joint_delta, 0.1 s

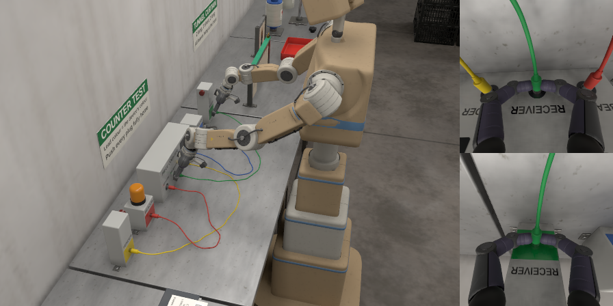R joints 36 9 -2 48 -17 -59 -75, 566 -325 43, 40 0 -92, -1 100 0, 8, tips 0 -13 129, 0 12 130. L joints 46 3 -34 37 -26 -52 -39, 571 185 43, 39 -1 -92, 2 100 0, 8, tips 0 13 129, 0 -12 130. Torso joints 642. Base. Camera -50 1618 1289, 22 -78 -59, -97 -26 -1

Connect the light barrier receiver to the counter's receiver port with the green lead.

R508499499491502506498502t500498500i500502500 L503500503500498499500502t500502500i500498500 B500500500
